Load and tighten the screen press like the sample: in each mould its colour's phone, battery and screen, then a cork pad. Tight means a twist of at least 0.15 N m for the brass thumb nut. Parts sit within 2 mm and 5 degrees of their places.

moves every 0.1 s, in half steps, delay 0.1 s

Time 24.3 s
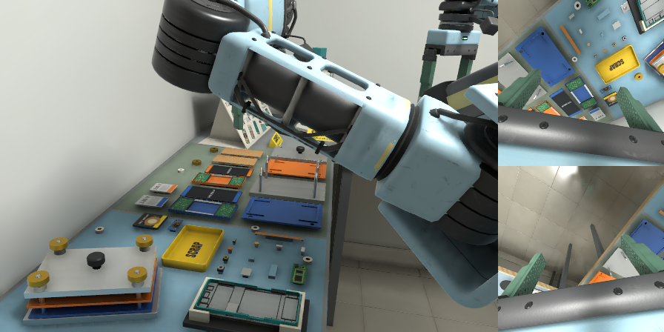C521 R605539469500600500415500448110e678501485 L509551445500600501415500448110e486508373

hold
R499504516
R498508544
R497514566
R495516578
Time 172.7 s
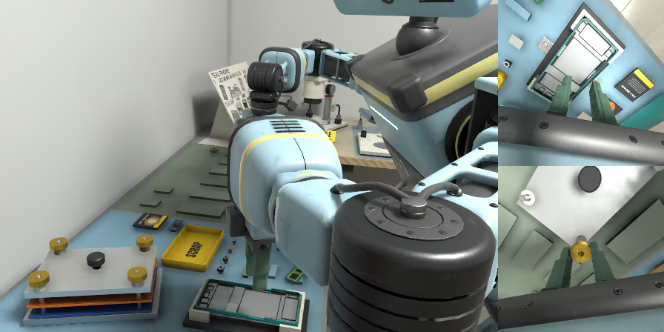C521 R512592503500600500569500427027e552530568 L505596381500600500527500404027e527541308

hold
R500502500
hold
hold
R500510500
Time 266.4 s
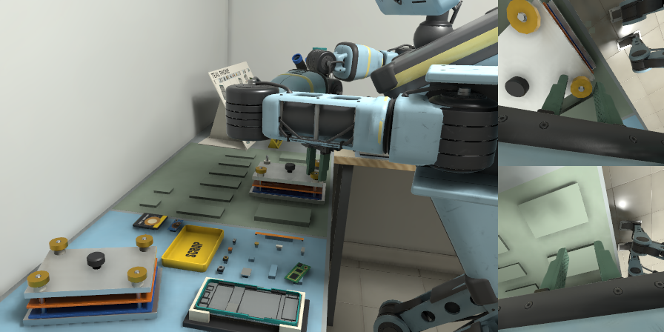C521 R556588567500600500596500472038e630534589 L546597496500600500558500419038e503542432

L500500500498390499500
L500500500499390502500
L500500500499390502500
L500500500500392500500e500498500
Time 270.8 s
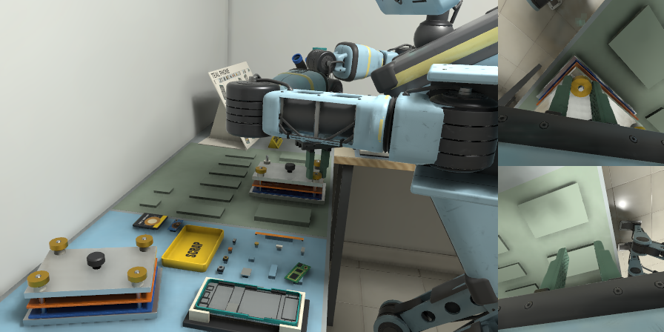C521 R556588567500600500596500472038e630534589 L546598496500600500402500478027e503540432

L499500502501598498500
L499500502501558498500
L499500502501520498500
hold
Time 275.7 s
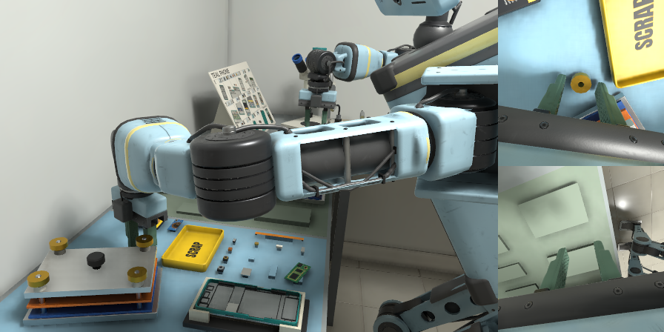C521 R556588567500600500596500472038e630534589 L451613424500600500576500435044e497545364

hold
hold
L500500500500500500477
hold
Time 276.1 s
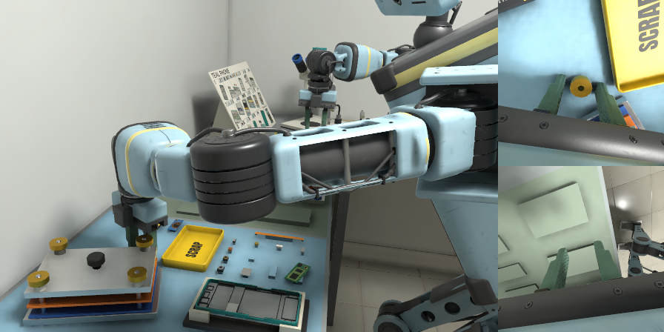C521 R556588567500600500596500472038e630534589 L451614424500600500576500435044e497546364

hold
hold
hold
hold
L503470505
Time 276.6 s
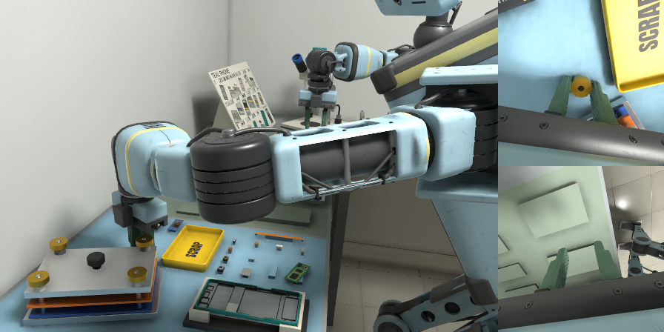C521 R556588567500600500596500472038e630534589 L451614424500600500576500435028e497546364

L506442513500496500500
L517440531500470500500
L532456550500442500500e490478524
L539470566498424499500
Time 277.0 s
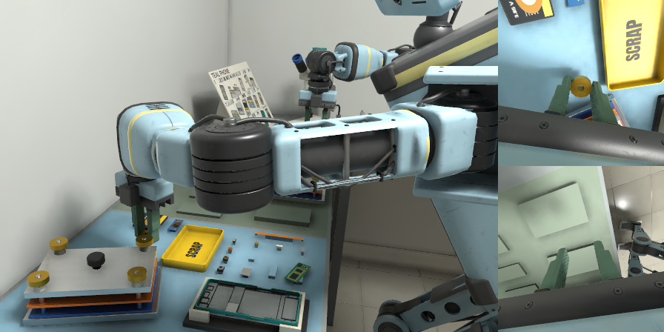C521 R556588567500600500596500472038e630534589 L454604429499600500585501448028e497543365

L545480574499418497500
L550484579500416500500
L550484579500414500500
L548484579500416500500
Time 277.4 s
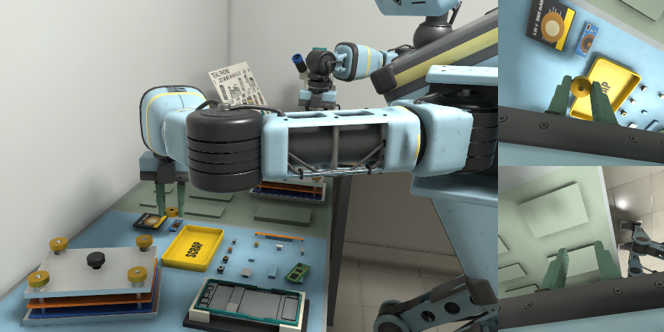C521 R556588567500600500596500472038e630534589 L464600445500600500600500506028e494541374

L548484579500416500500
L548484579500414500500e494488563
L548484579500414500500
L548484579500414500500
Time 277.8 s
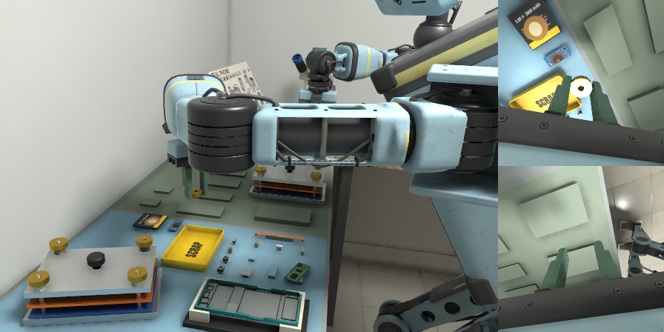C521 R556588567500600500596500472038e630534589 L474596463500600500576500565028e492539386

L548484577500416500500
L548482579500416500500
L548484579500414500500
L548484579500414500500
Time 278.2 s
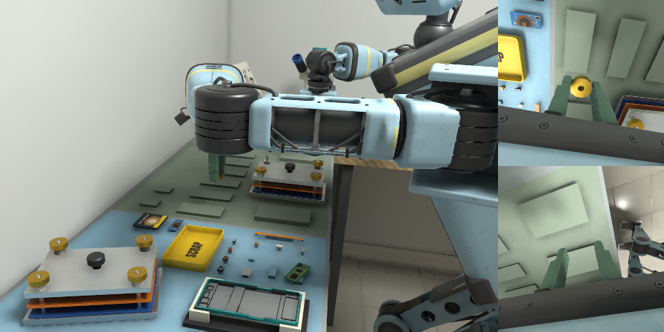C521 R556588567500600500596500472038e630534589 L486592482500600500514500599028e493538406

L546484578500416500500
L548484579500416500500
L548484579500414500500e528484576
L548484579500414500500
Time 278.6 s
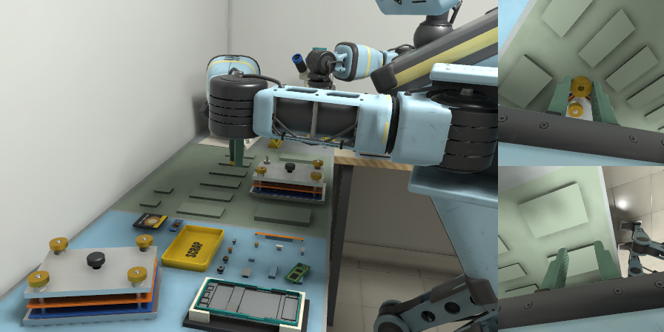C521 R556588567500600500596500472038e630534589 L497589500500600500451500587028e498535423

L546486576500418500500
L543490569500426500500
L534492556500440500500
L519496532500464500500
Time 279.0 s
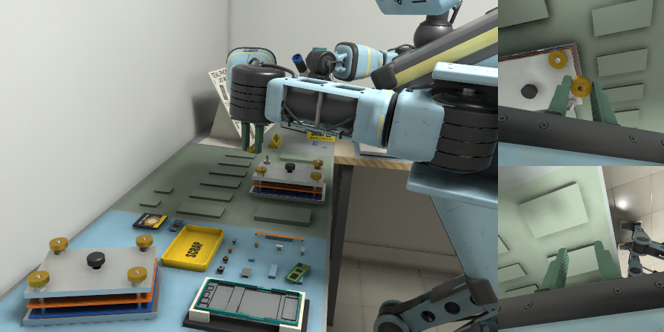C521 R556588567500600500596500472038e630534589 L505587514500600500415500553028e505534435

L505498510
hold
hold
B500500499
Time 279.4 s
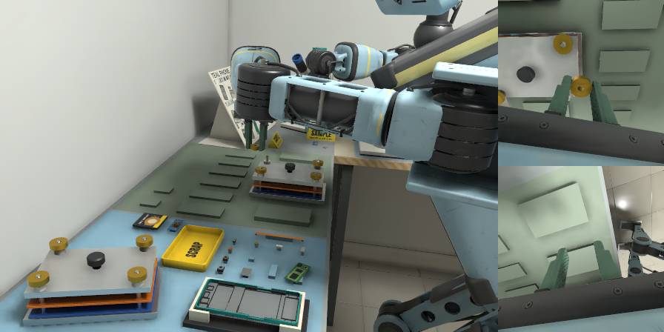C521 R556588567500600500596500472038e630534589 L506586516500600500410500544028e507533439

B500500489
B500500472
B500500459
B500500458
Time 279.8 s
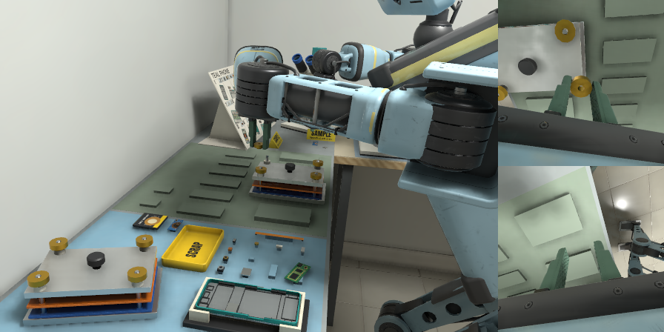C521 R563588571500600500594500466038e635534589 L511586522500600500413500549028e507534444

B500500470
hold
hold
hold
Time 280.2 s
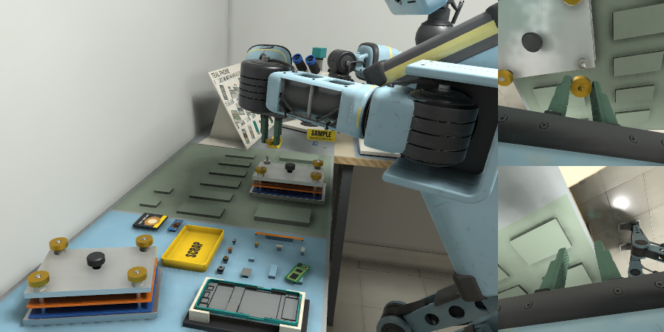C521 R573588574500600500591500460038e649534586 L517586530500600500417500555028e508533454

hold
hold
L496514492
L492528485
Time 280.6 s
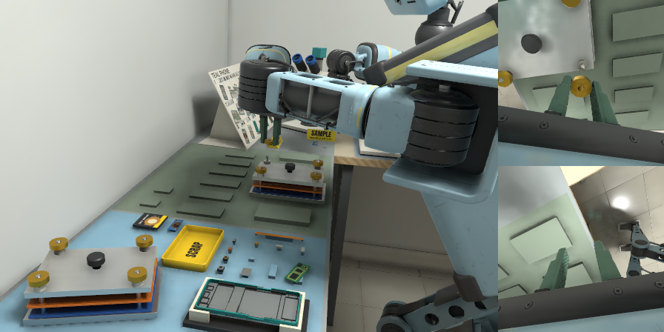C521 R572588574500600500592500460038e648534587 L517586530500600500416500555028e508534453

L494528487
L497522495
L500518500
L500516500
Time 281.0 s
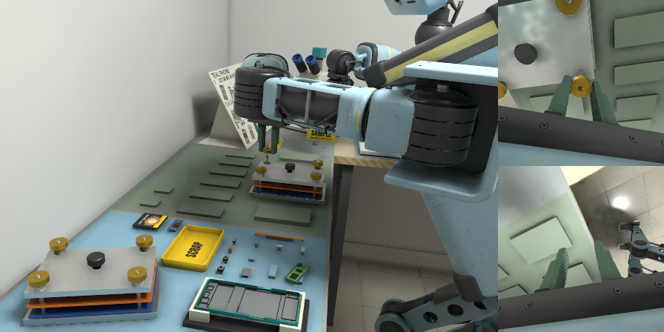C521 R572588574500600500592500460038e648534587 L516592527500600500416500555028e506536451

L500510500
hold
hold
hold
L500510500
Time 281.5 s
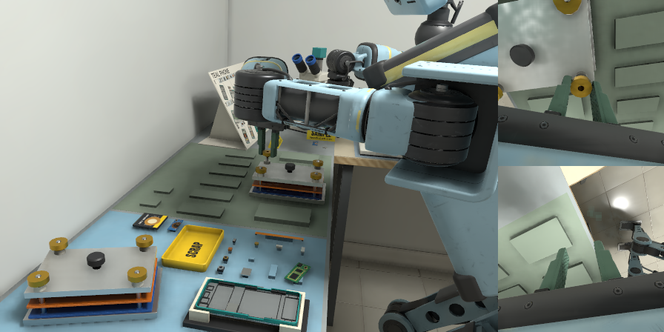C521 R572588574500600500592500460038e648534587 L516594528500600500416500555028e506538451

L500518500500508500490
L498514499500544500500
L500504500500584500500
L500500500500604500500
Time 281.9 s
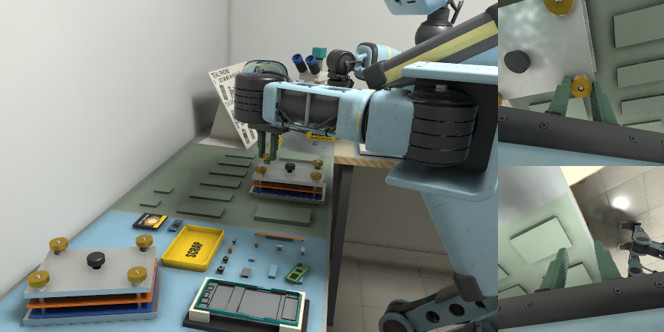C521 R572588574500600500592500460038e648534587 L515597527500600500425500566028e506539451

L501500498501608498500
L501500498501608498500
L501500498500606500500
L501500498500606500500
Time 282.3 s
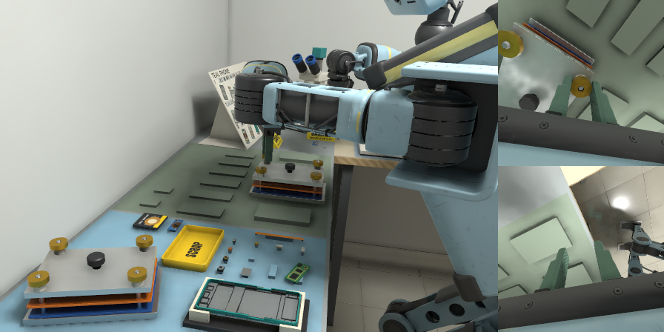C521 R572588574500600500592500460038e648534587 L515597528500600500496500600027e506539451

L501500498501608498500
L501500498501608498500
L501500498501606498500
L501500498501606498500
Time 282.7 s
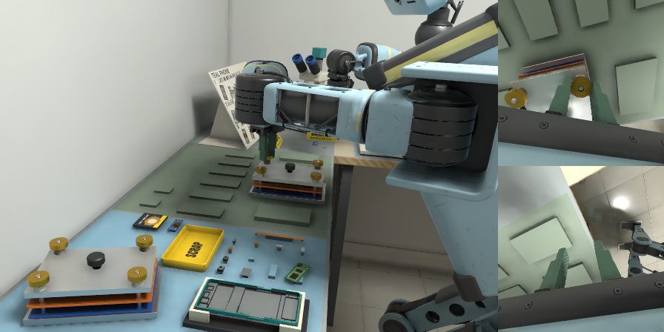C521 R572588574500600500592500460038e648534587 L515597528500600499570501572027e507539452

L501500498501608498500
L501500498501608498500
L501500498501608498500
L501500498501608498500
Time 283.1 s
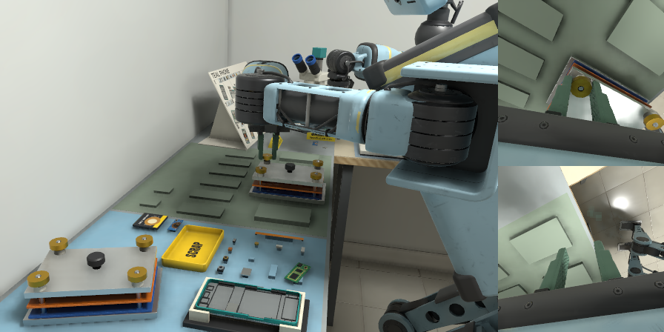C521 R572588574500600500592500460038e648534587 L515597528499600499600501499027e507539452

L501500498501608498500
L501500498501606498500
L501500498501606498500
L501500498501608498500
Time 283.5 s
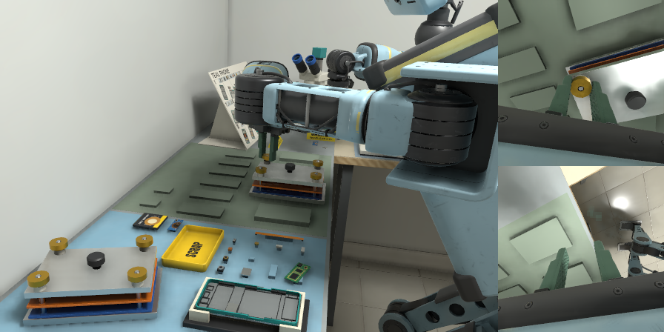C521 R572588574500600500592500460038e648534587 L515597528499600500560501420027e506540451

L501500498501608498500
L501500498500606500500
L500500500500606500500
L500500500500608500500
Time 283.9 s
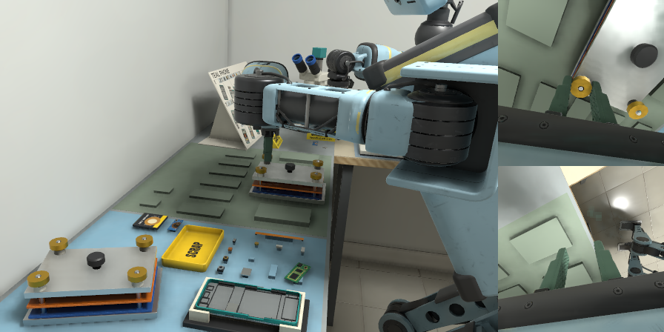C521 R572588574500600500592500460038e648534587 L515597528499600500494500400027e506540451

L500500500500608500500
L500500500501608498500
L500500500501608498500
L500500500501606498500
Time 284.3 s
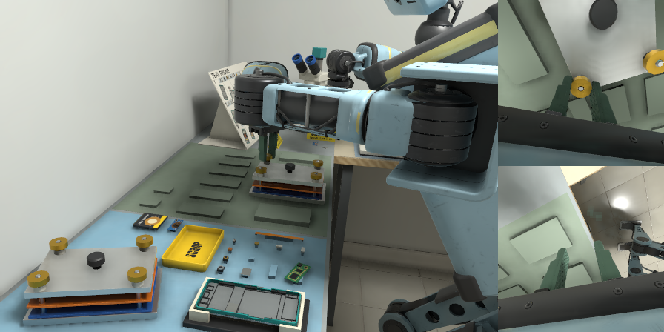C521 R572588574500600500592500460038e648534587 L515597527500600500423500436027e506540451

L500500500501600498500
L500500500501562498500
hold
hold
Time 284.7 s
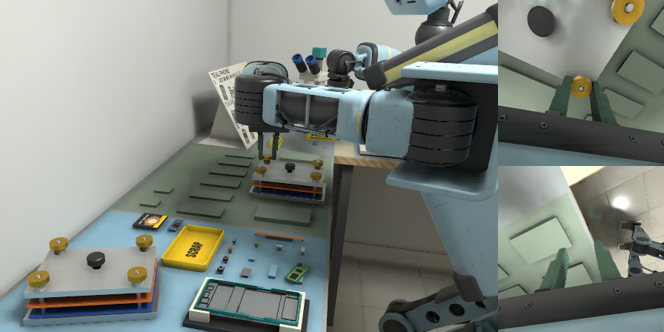C521 R572588574500600500592500460038e648534587 L515597527500600500400500498027e506540451

L500500500501500498500
L500500500500502500511
hold
hold
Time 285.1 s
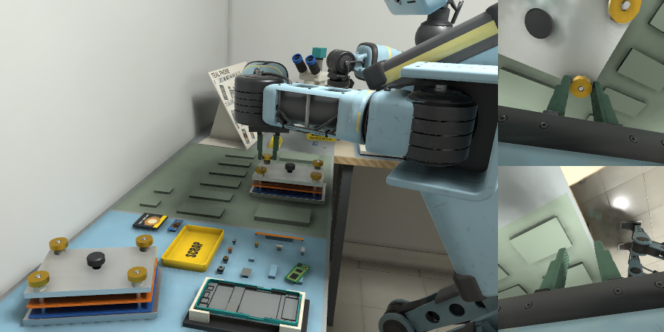C521 R572588574500600500592500460038e648534587 L515597527499600500400499500038e506540451

hold
L500500500501492498500
L500500500500452500500
L500500500500412500500
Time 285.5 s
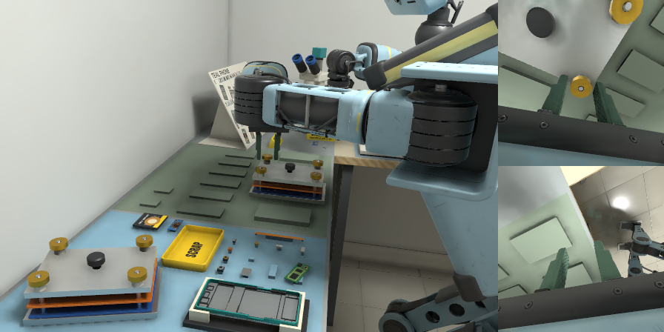C521 R572588574500600500592500460038e648534587 L515597527500600500401500484038e506540451

L500500500500394500500
L500500500500390500500e499494497
L500500500498390499500
L500500500498392499500
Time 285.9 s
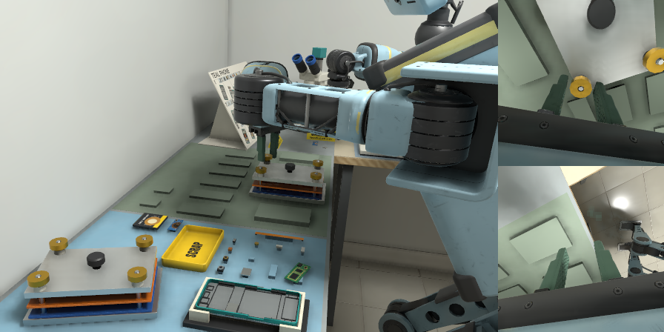C521 R572588574500600500592500460038e648534587 L515597527500600501435500424038e506540451

L500502500500390500500
L501500498499390502500
L500500500500390500500
L500500500500392500500
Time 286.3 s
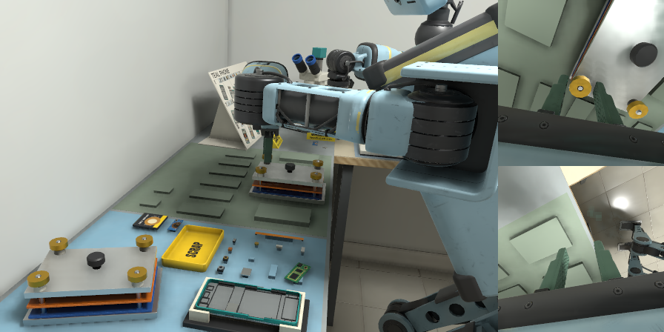C521 R572588574500600500592500460038e648534587 L515597527499600500513500401038e506539451

L500500500498390499500
L500500500498390499500
L500500500500390500500
L500500500499390502500
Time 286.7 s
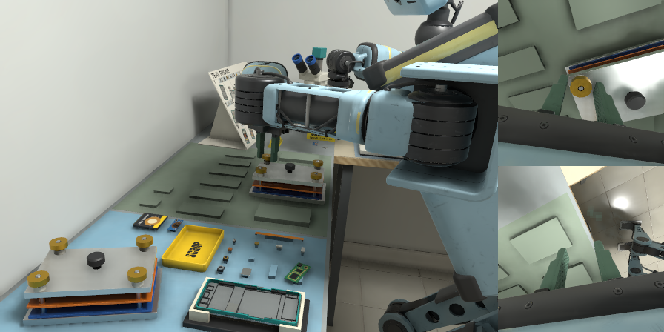C521 R572588574500600500592500460038e648534587 L515597527500600500582500443038e506540451

L500500500499390502500
L500500500500390500500
L500500500500392500500
L500500500498392499500
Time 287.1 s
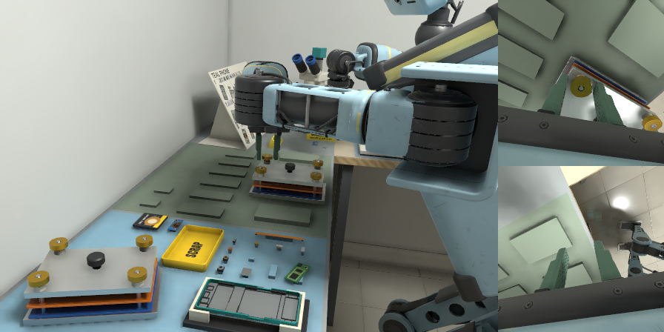C521 R572588574500600500592500460038e648534587 L515597527500600500597500522038e506540451

L502500501498390499500
L502500501500390500500e499494502
L500500500499390502500
L498500499499390502500
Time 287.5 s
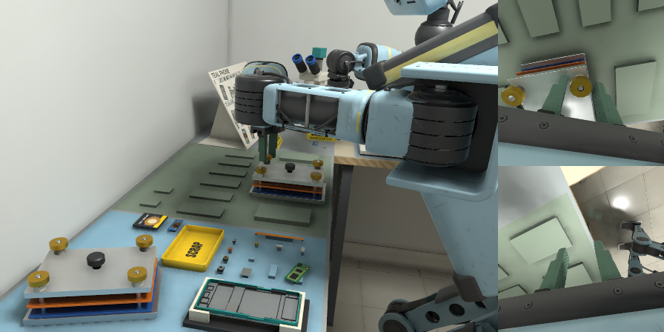C521 R572588574500600500592500460038e648534587 L515597527500600500549500587038e506540451

L500500500500390500500
L500500500500390500500
L500500500498390499500
L500500500498398499500
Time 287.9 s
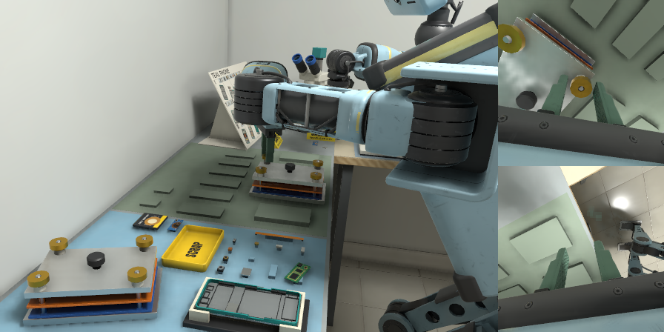C521 R572588574500600500592500460038e648534587 L515597527500600500468500595038e506539451

L500500500500438500500
L500500500500478500500
hold
L500500500500500500481
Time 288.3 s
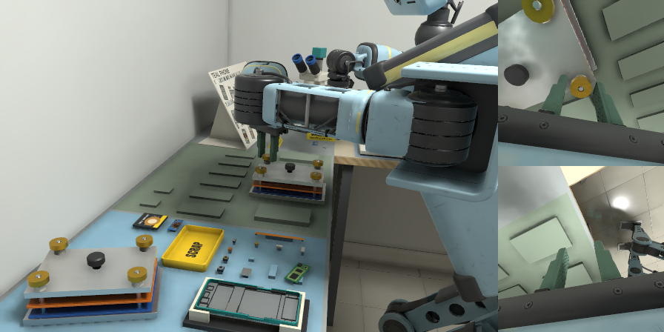C521 R572588574500600500592500460038e648534587 L515597527500600500435500576038e506540451

hold
hold
hold
L500500500500508500500
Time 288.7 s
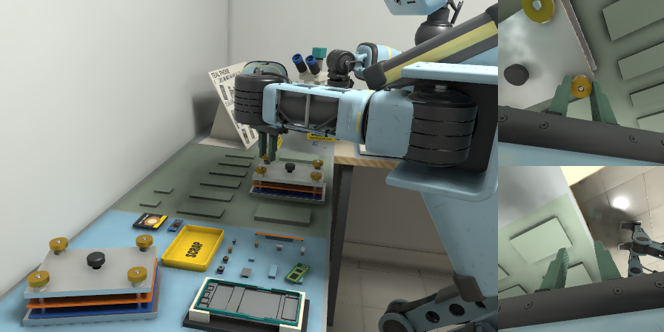C521 R572588574500600500592500460038e648534587 L515597527500600500435500576027e506540451

L500500500500546500500
L501500498500588500500
L501500498500606500500
L501500498500610500500
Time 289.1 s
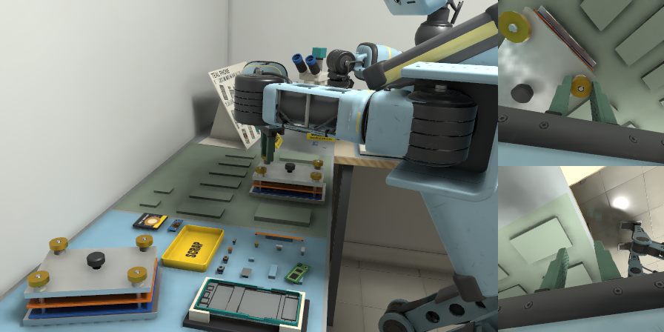C521 R572588574500600500592500460038e648534587 L515597528500600500474500597027e506540451

L501500498500610500500
L501500498501610498500
L501500498501610498500
L501500498500610500500
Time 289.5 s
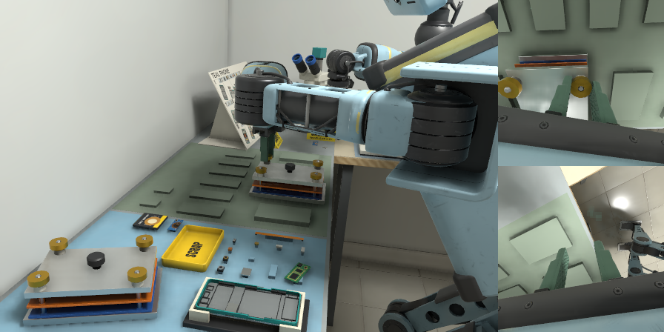C521 R572588574500600500592500460038e648534587 L515597528500600499554500584027e506540451

L501500498502610501500
L501500498503610499500
L501500498501610498500
L501500498500610500500
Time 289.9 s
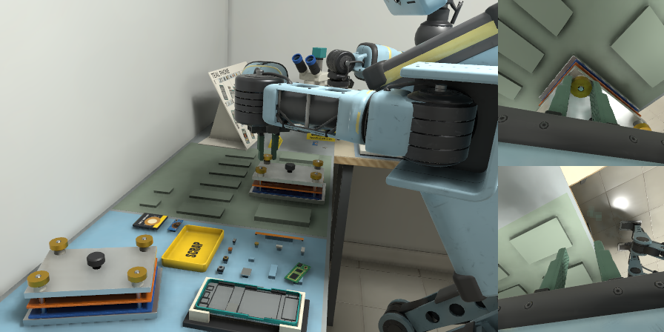C521 R572588574500600500592500460038e648534587 L515597528500600500599500517027e506540451

L501500498500610500500
L501500498501610498500
L501500498501610498500
L501500498500610500500
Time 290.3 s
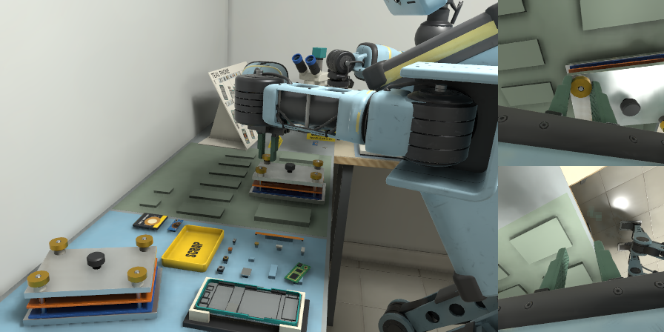C521 R572588574500600500592500460038e648534587 L515597528499600500579500438027e506540451

L501500498500610500500
L501500498500610500500
L501500498500610500500
L500500500501610498500
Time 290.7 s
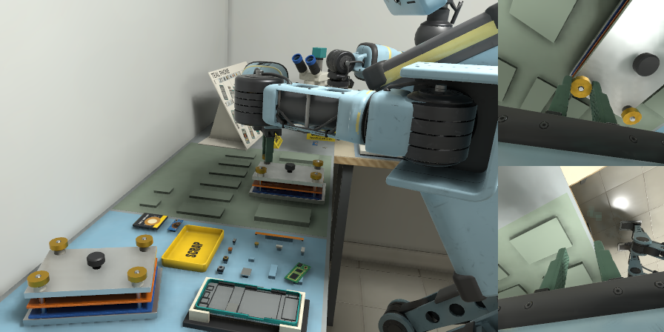C521 R572588574500600500592500460038e648534587 L515597528499600500507500400027e506540451

L500500500501610498500
L500500500500610500500
L500500500502610501500
L500500500503610499500
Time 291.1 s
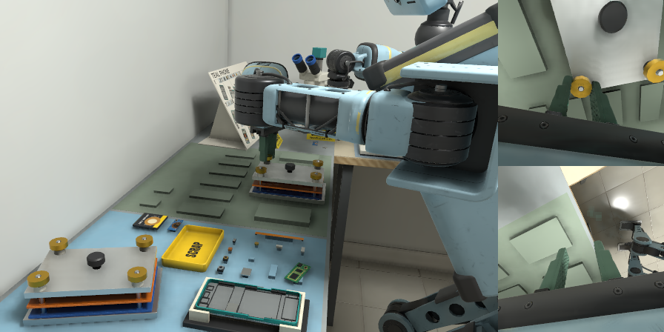C521 R572588574500600500592500460038e648534587 L515597527500600500431500428027e506540451

L500500500501610498500
L500500500500602500500
L500500500500564500500
hold
